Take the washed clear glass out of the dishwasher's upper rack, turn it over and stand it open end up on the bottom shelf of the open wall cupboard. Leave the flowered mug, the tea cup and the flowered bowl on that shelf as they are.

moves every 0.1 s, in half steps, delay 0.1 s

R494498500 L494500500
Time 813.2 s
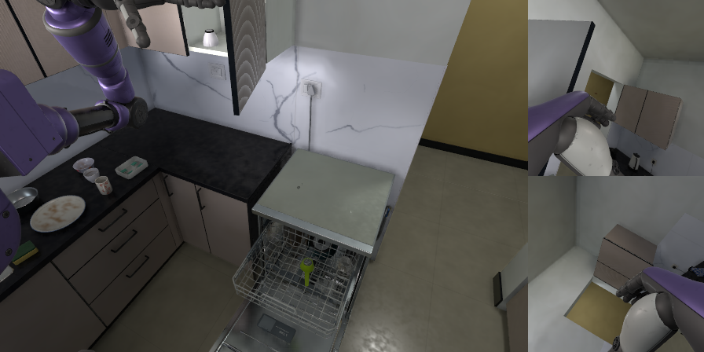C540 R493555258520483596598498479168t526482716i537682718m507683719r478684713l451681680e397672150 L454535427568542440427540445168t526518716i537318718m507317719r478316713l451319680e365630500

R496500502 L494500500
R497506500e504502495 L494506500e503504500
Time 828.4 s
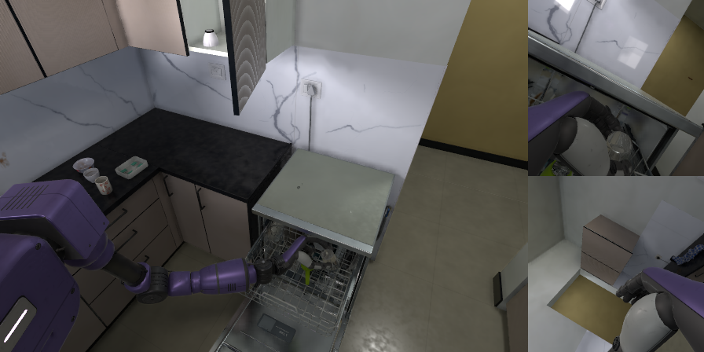C540 R493627258520483596598498479168t526481716i537682718m507683719r478684713l451681680e397737138 L567811461592537490483517403054t526459717i541379719m510377720r482425598l461427589e378775408

L428472464500504500500e437508515
L447480470500506500500e458504509
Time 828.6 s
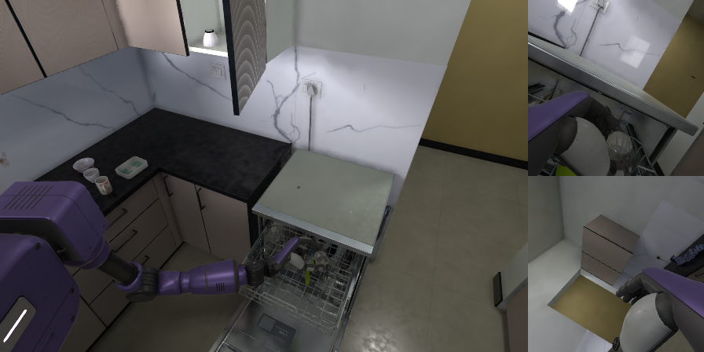C540 R493627258520482596598498479168t526481716i537682718m507683719r478684713l451681680e397737138 L558808457592539491484516403054t526459717i541379719m510377720r482425598l461427589e367777410

L463488482e478502505
L479488490500504497500
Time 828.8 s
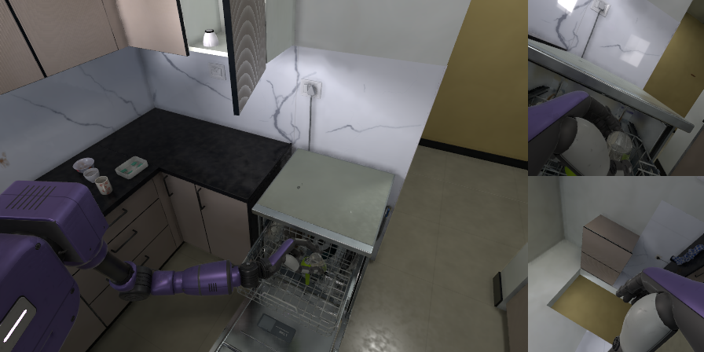C540 R493627258520483596598498479168t526481716i537682718m507683719r478684713l451681680e397737138 L553807454591540490483515403054t526459717i541379719m510377720r482425598l461427589e360778411

L490494497
hold
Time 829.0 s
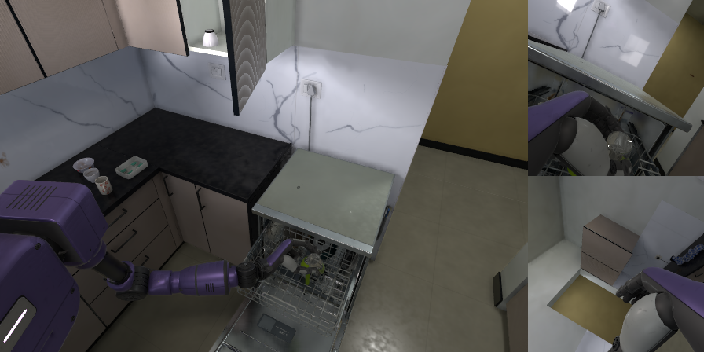C540 R493627258520483596598498479168t526481716i537682718m507683719r478684713l451681680e397737138 L551806453591539490482516403054t526459717i541379719m510377720r482425598l461427589e357778412

hold
hold
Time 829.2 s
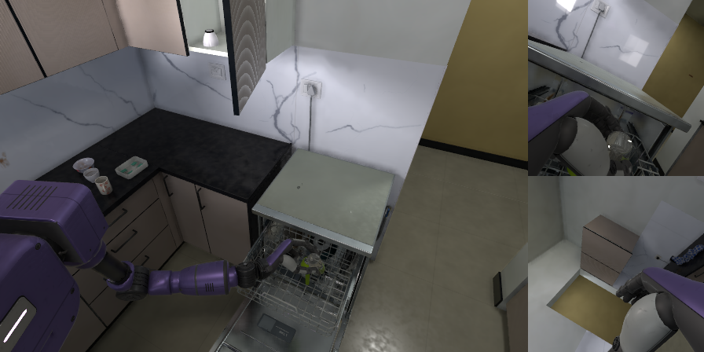C540 R493627258520483596598498479168t526481716i537682718m507683719r478684713l451681680e397737138 L551806453591539489482516403054t526459717i541379719m510377720r482425598l461427589e357778412

L492482501505502504500
L486468501508504509500
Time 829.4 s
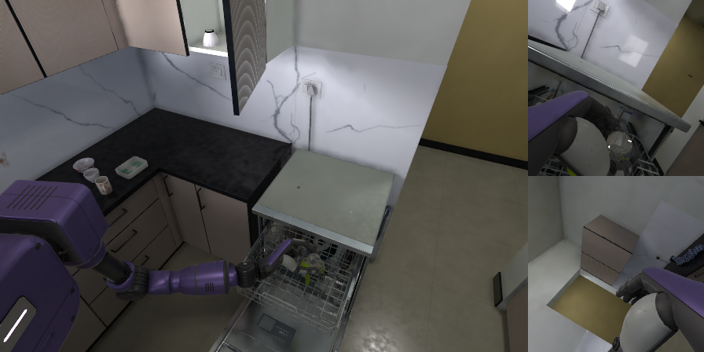C540 R493627258520483596598498479168t526481716i537682718m507683719r478684713l451681680e397737138 L551806453591539489481516403054t526459717i541379719m510377720r482425598l461427589e357778412

L482450503511506518500
L477440502516508524500e504464612
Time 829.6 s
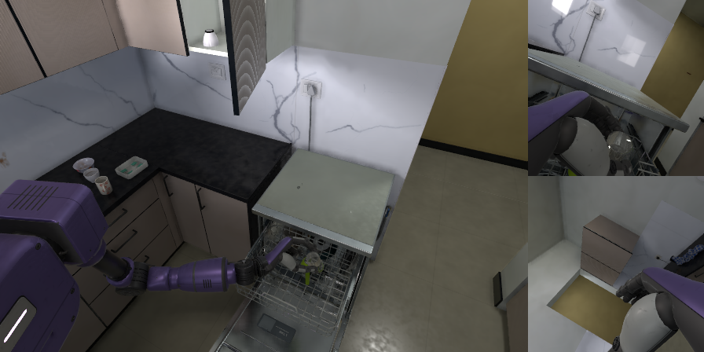C540 R493627258520483596598498479168t526481716i537682718m507683719r478684713l451681680e397737138 L549802453589544490480518404054t526459717i541379719m510377720r482425598l461427589e355777416

L474430499519510527500e511454623
L471428496519512530500e519448622
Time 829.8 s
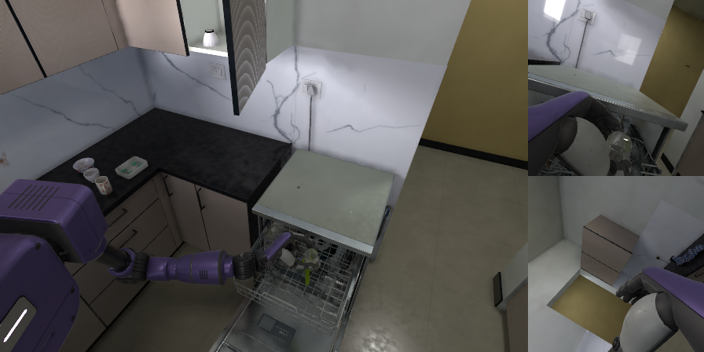C540 R493627258520483596598498479168t526481716i537682718m507683719r478684713l451681680e397737138 L546796453585552491477522405054t526459717i541379719m510377720r482425598l461427589e353774427

L473418501522514530500t502472494i499510498m501514495r500500499e529444614
L472420499522516532500e538436612
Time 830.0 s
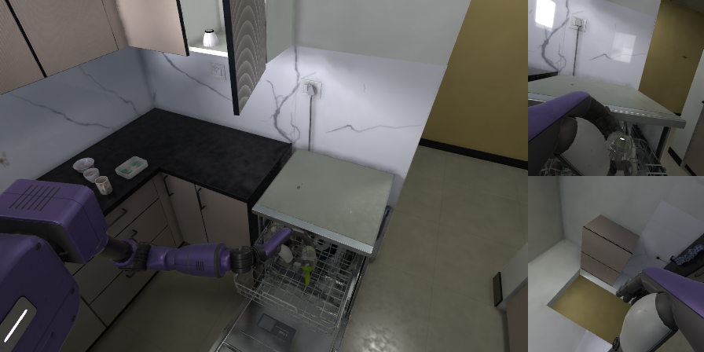C540 R493627258520482596598498479168t526481716i537682718m507683719r478684713l451681680e397738138 L543789453579561494472526408054t526459717i541379719m510377720r482425598l461427589e353770438

L473426498521516531500e544436599
L473426498521516531500e552438587
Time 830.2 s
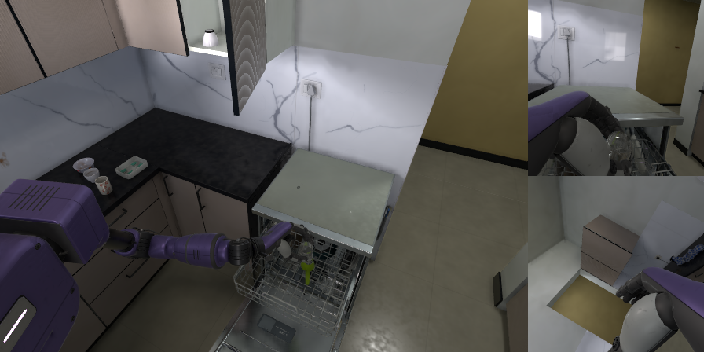C540 R493627258520483596598498479168t526481716i537682718m507683719r478684713l451681680e397737138 L539782453571571496465530411054t526459717i541379719m510377720r482425598l461427589e354764449

R497498500 L471428496521514531500e560440575
L471428496521512531500e566440565
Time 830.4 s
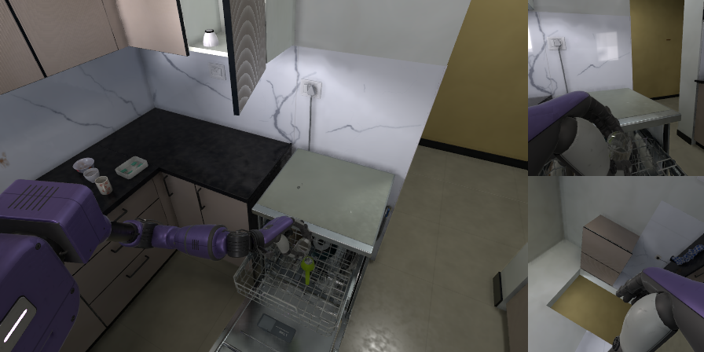C540 R493627258520483596598498479168t526481716i537682718m507683719r478684713l451681680e397738138 L536775453562578499458533415054t526459717i541379719m511377720r482425598l461427589e358758458

L472428499521512531500
L472432505519512533500
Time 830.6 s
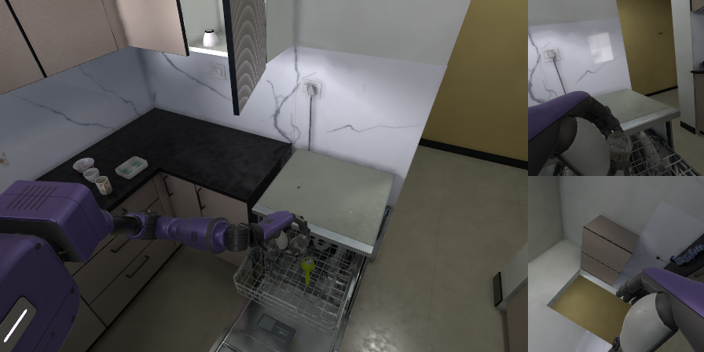C540 R493627258520483596598498479168t526481716i537682718m507683719r478684713l451681680e397737138 L533768453554584504452535420054t526459717i541379719m511377720r482425598l461427589e362752465

L474440512519512533500
L477446520519512533500
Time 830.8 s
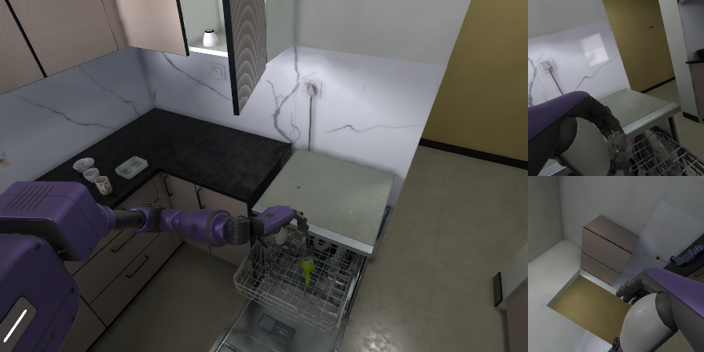C540 R493627258520483596598498479168t526481716i537682718m507683719r478684713l451681680e397737138 L529761454544589509445535424054t526459717i541379719m511377720r482425598l461427589e368746471

L480454530519512533500e567440536
L480460538521510531500e562440532
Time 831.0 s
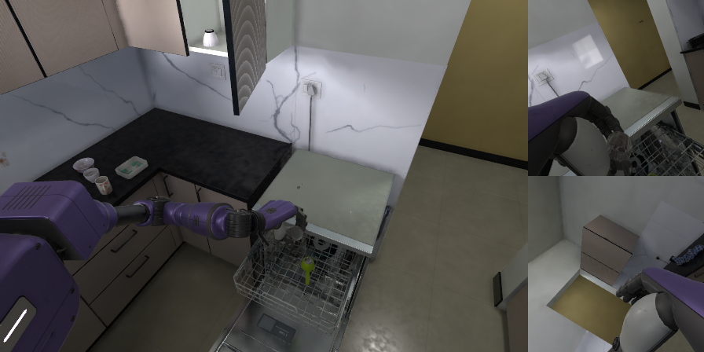C540 R493627258520483596598498479168t526481716i537682718m507683719r478684713l451681680e397737138 L526756456534593515438534429054t527459717i541379719m511377720r482425598l461427589e373740475

L481470547519510530500e552446526
L484478555519510530500e547450522
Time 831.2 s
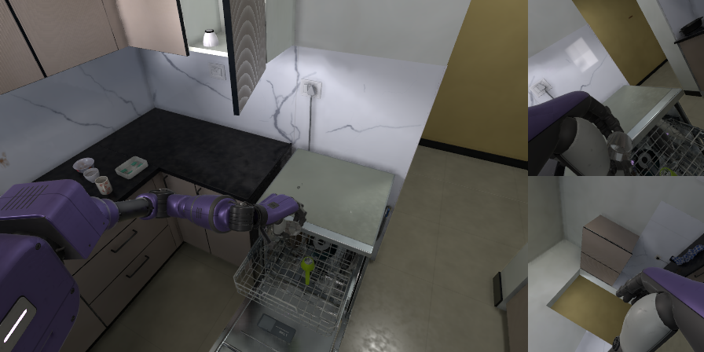C540 R493627258521483596598498479168t526481716i537682718m507683719r478684713l451681680e397738138 L524753461524595522432532434054t527459717i541379719m511377720r482425598l461427589e378733480

L487486568519510530500e541452520
L489492575519508530500e535456517
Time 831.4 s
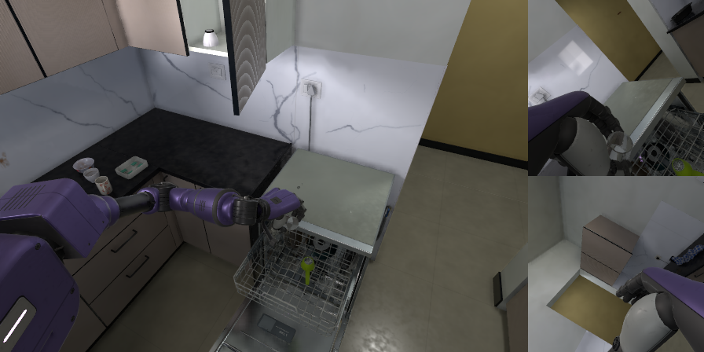C540 R493627258521483596598498479168t526481716i537682718m507683719r478684713l451681680e397737138 L522751468514595529426529439054t527459717i541379719m511377720r482425598l461427589e380726484

L491500582519508527500
L491506587519510527500
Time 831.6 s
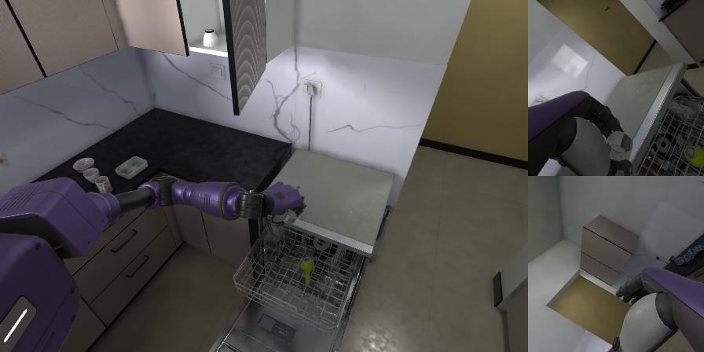C540 R493627258521483596598498479168t526481716i537682718m507683719r478684713l451681680e397737138 L521751477503594535421524443054t527459717i541379719m511377720r482425598l461427589e383720487

L491512593519510527500
L493514594520508525500
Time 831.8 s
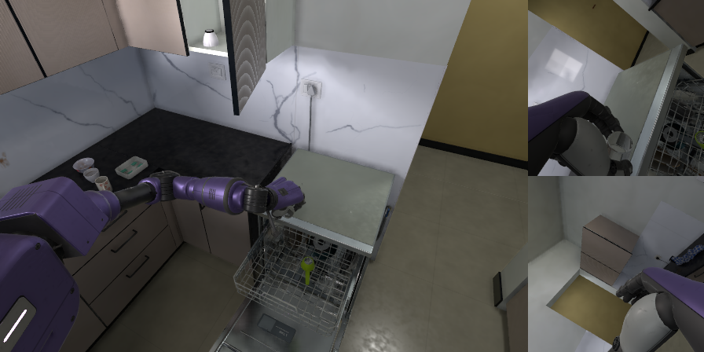C540 R493627258521483596598498479168t526481716i537682718m507683719r478684713l451681680e397737138 L519752487494590542417518448054t527459717i541379719m511377720r482425598l461427589e384715490

L493514594522508524500
L491516593522510524500
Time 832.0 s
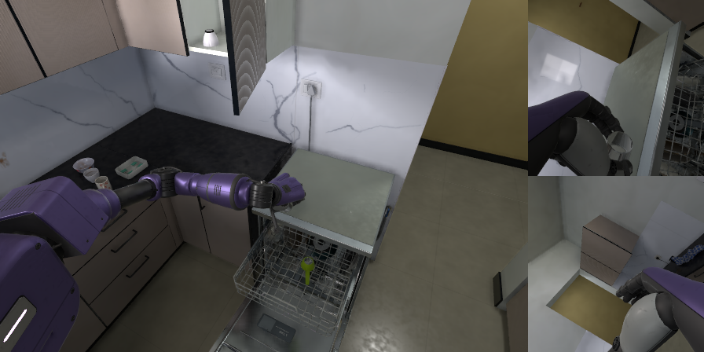C540 R493627258521483596598498479168t526481716i537682718m507683719r478684713l451681680e397737138 L519754498485586549414512451054t527459717i541379719m511377720r482425598l461427589e385711492

L490518594522510524500
L491522590520510523500
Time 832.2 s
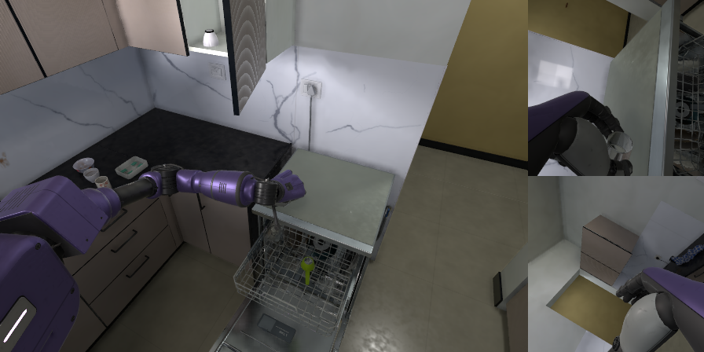C540 R493627258521483596598498479168t526481716i537682718m507683719r478684713l451681680e397737138 L517756509477580556411506455054t527459717i541379719m511377720r482425598l461427589e386708493

L491538574517510517500e521504491
L494550553514508512500e516514487
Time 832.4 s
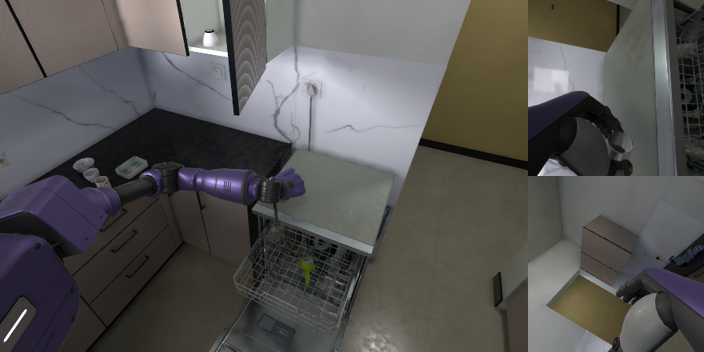C540 R493627258521483596598499479168t526481716i537682718m507683719r478684713l451681680e397737138 L516758519471573562409500458054t527459717i541379719m511377720r482425598l461427589e387706493

L494546529509506505500
L497534510
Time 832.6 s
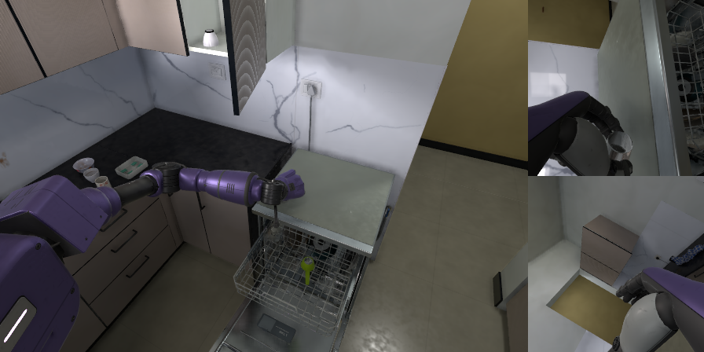C540 R493627258521483596598498479168t526481716i537682718m507683719r478684713l451681680e397737138 L516764524468569565409497459054t527459717i541379719m511377720r482425598l461427589e387706493

L497524500
L497518497
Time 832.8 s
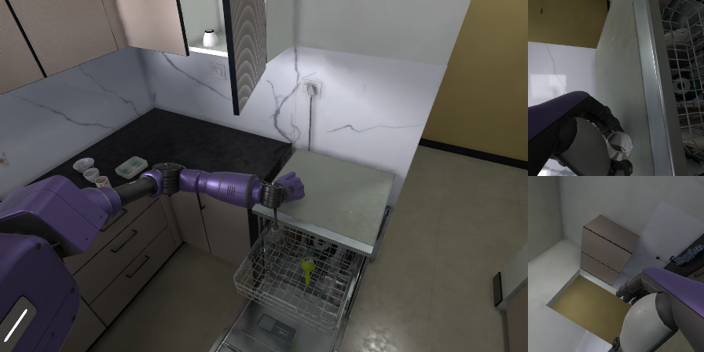C540 R493627258520483596598498479168t526481716i537682718m507683719r478684713l451681680e397737138 L516767525469569566408497460054t527459717i541379719m511377720r482425598l461427589e387707493

L496510499
L496508499
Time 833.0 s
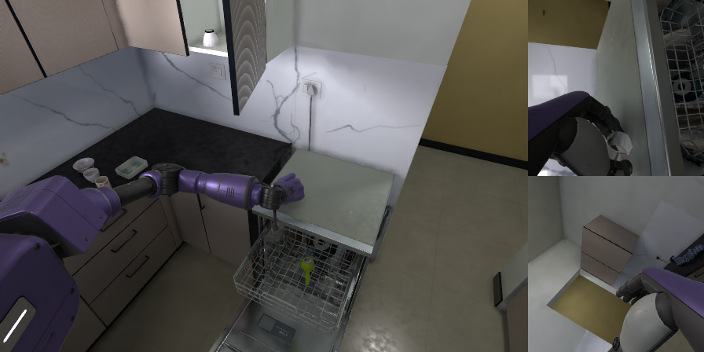C540 R493627258520483596598498479168t526481716i537682718m507683719r478684713l451681680e397737138 L516768525470568567408498460054t526459717i541379719m511377720r482425598l461427589e386708493

hold
L496508499500500500500
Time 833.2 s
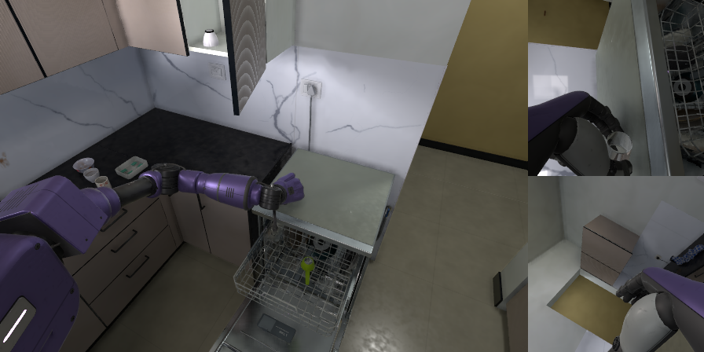C540 R493627258520483596598498479168t526481716i537682718m507683719r478684713l451681680e397737138 L516768525471569567408499461054t526459717i541379719m511377720r482425598l461427589e386707493

hold
Lt503480496i500508498m500512496
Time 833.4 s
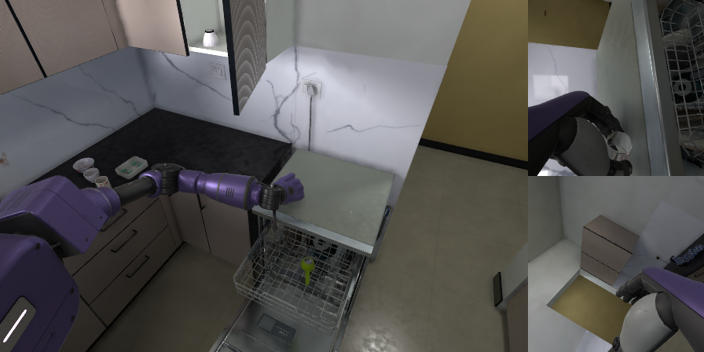C540 R493627258520483596598498479168t526481716i537682718m507683719r478684713l451681680e397737138 L516768525471568567408499461054t526459717i541379719m511377720r482425598l461427589e386707493

Lt501493499i500503500m500504499
Lt500501500i500499500m500499500l500500501
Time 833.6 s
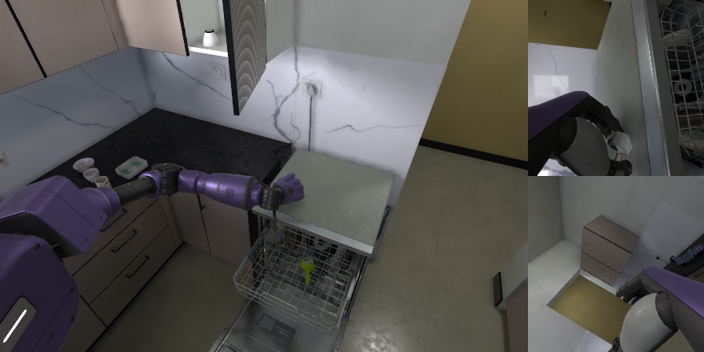C540 R493627258520483596598498479168t526481716i537682718m507683719r478684713l451681680e397737138 L516768525471568567408499461055t526459717i541379719m511377720r482425598l461427589e386708493

Lt500502500i500497500m500498500l500500501
Lt500502500i500496500m500497500l501500500
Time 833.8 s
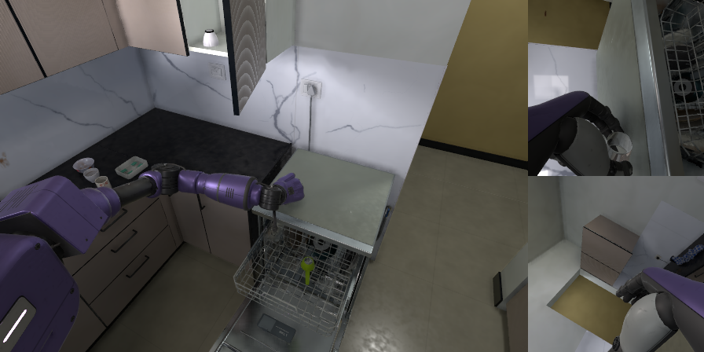C540 R493627258520483596598498479168t526481716i537682718m507683719r478684713l451681680e397737138 L516768525471568567408499461057t526461718i541379719m510376720r482425598l461427589e386708493

Lt501503500i500495500m500496500l501500500
Lt501511500i501485501m500489500r500504505l501503506
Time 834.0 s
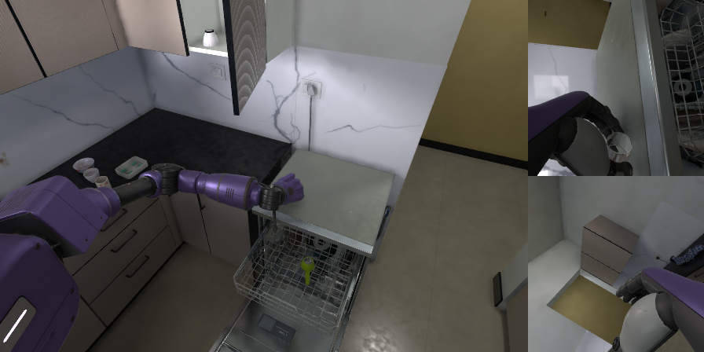C540 R493627258520483596598498479168t526481716i537682718m507683719r478684713l451681680e397737138 L516768525471568567408499461060t526462718i540378719m511374720r482425598l461427589e386708493

Lt501511500i501482501m500491499r500504511l501502505
Lt500507500i502482501r500502508l502503510
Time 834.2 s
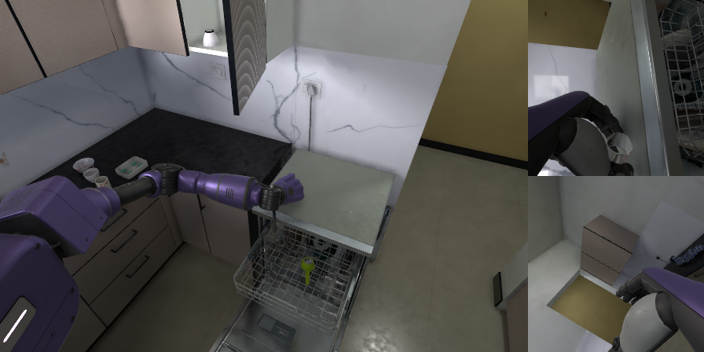C540 R493627258520483596598498479168t526481716i537682718m507683719r478684713l451681680e397737138 L516768525471568567408499461072t526468718i540372719m511368720r483427601l461429592e386708493

L497506500t500501500i502487500r500501504
Lr500500504l500500505
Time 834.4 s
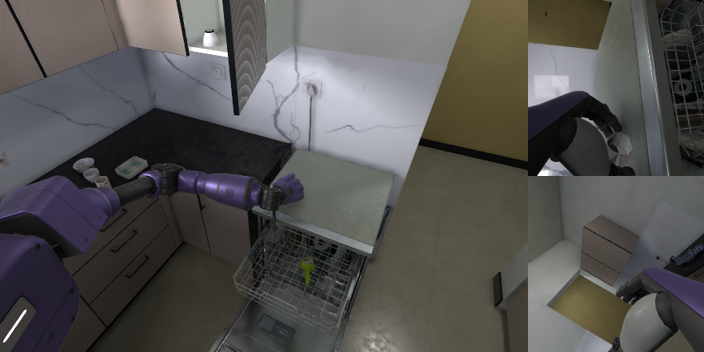C540 R493627258520483596598498479168t526481716i537682718m507683719r478684713l451681680e397737138 L516768525471568567408500461082t526473718i540363719m511365719r483428607l462431597e386708493

L495506503493500499500i502495500l500500503
L493504505485500495500i502497501r500500504l501500503
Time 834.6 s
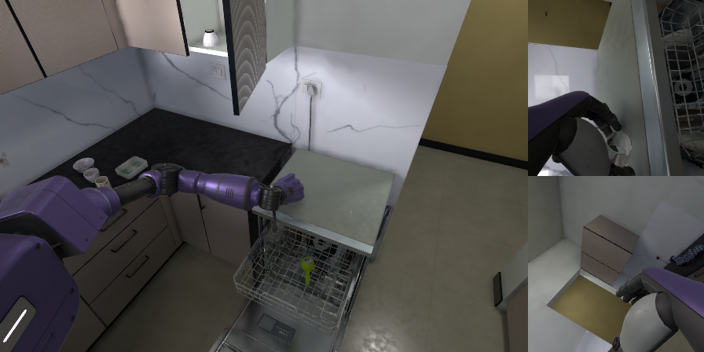C540 R493627258520483596598498479168t526481716i537682718m507683719r478684713l451681680e397737138 L516768525471569567408500461083t526472718i540360719m511364719r483429609l462431600e386708493

L491500511477500493500i503499501r500500504
L491500513469500490500i503500501r500500504l501501502
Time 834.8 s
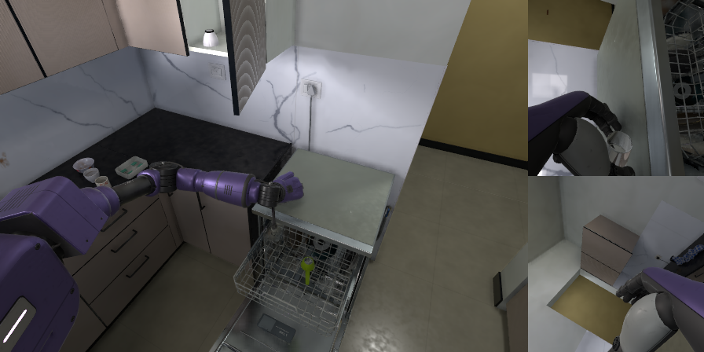C540 R493627258520483596598498479168t526481716i537682718m507683719r478684713l451681680e397737138 L516768525473573563408500461083t526472718i541360719m511364719r483429611l462431602e384706494

L490500515466498487500i502501501
L486500517464498487500i502501500r500501502l500501501
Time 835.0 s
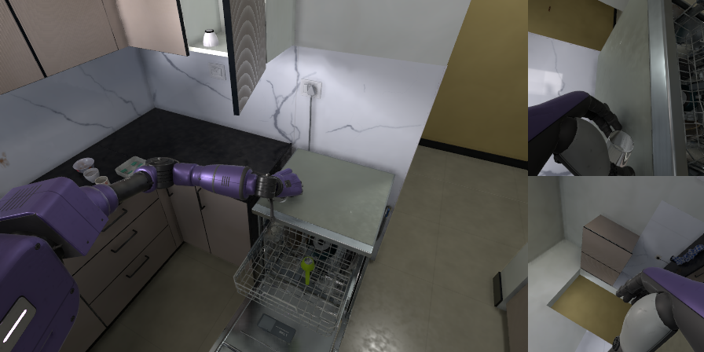C540 R493627258520483596598498479168t526481716i537682718m507683719r478684713l451681680e397737138 L516768526477581554408500461083t526472718i542360720m511364719r483429614l463431603e380702497

L484500518462498486500i501502500
L483500520463498484500i501503500
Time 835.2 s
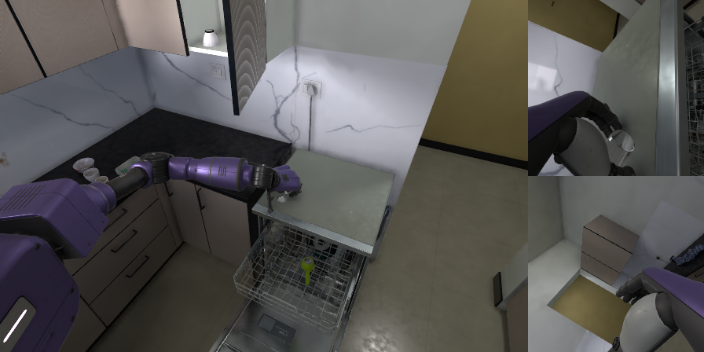C540 R493627258520483596598498479168t526481716i537682718m507683719r478684713l451681680e397737138 L515768527481588543408499461083t526472718i543361720m511364719r483429615l462432604e375698500

L482500521463498484500i500503500
L479498524465498486500i500503500
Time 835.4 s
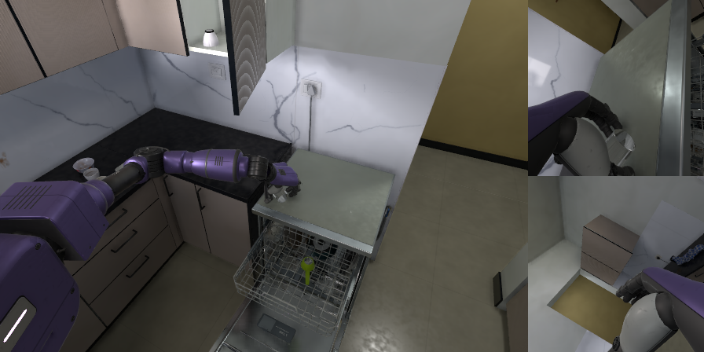C540 R493627258520482596598498479168t526481716i537682718m507683719r478684713l451681680e397737138 L515768527487594531408500461082t526472718i543362720m511364719r483430615l462432604e370693503

L479496521465496486500e480516499
L480496520465496486500i499501500
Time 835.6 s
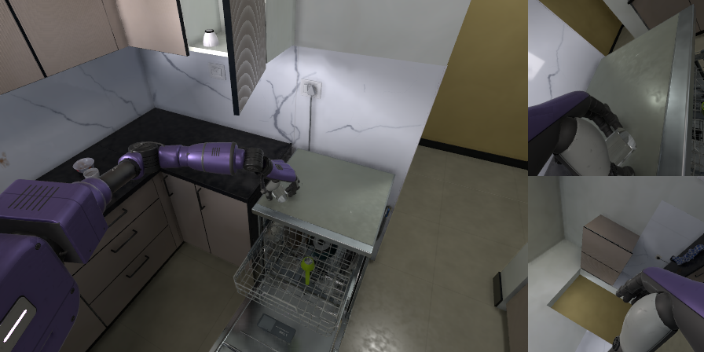C540 R493627258520482596598498479168t526481716i537682718m507683719r478684713l451681680e397737138 L514768529492598518408499462081t526472718i543364720m511364719r483430615l462432604e365688505

L482502518465496486500
L484502518466496484500e499538489
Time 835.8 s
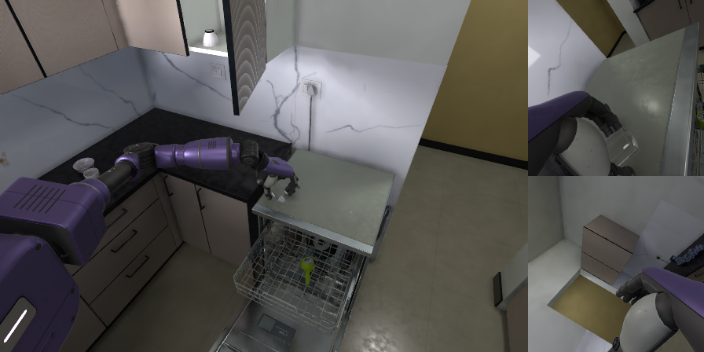C540 R493627258520482596598498479168t526481716i537682718m507683719r478684713l451681680e397738138 L514767530498600504408500462081t526472718i542365720m511364719r483430615l462432604e360690505

L487502515466496484500
L490500515468496485500
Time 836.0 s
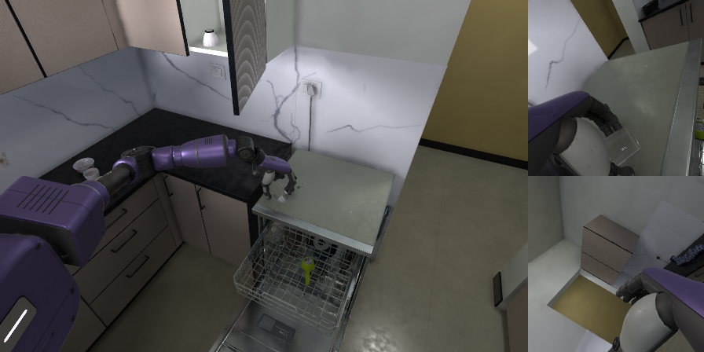C540 R493627258520483596598498479168t526482716i537682718m507683719r478684713l451681680e397737138 L513768531504600491408500461081t526472718i542365720m511364719r483430615l462432604e356695504

L491502513466498487500
L491502513466498487500
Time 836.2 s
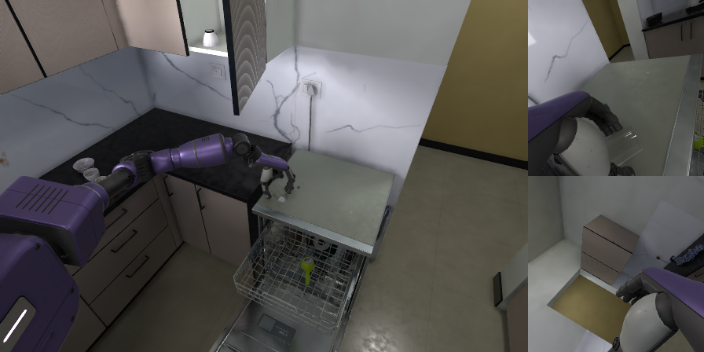C540 R493627258520483596598498479168t526481716i537682718m507683719r478684713l451681680e397737138 L512767532510597478408501460081t526472718i542365720m511364719r483430615l462432604e355700503

L490502515469498487500
L490502512474496488500
